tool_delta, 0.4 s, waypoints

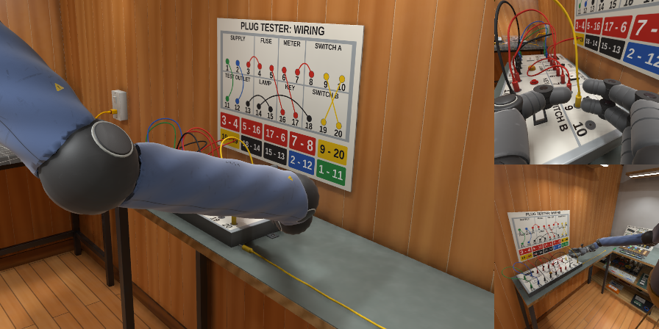R 36 447 1211, -24 15 96, 97 1 24, 13, tips 0 -19 159, 15 17 160, -15 17 160. Base. Camera 546, 0 30 95, 100 -1 0

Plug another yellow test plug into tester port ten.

R526477457458500533501t500501500i500500499m500500500 B500500500
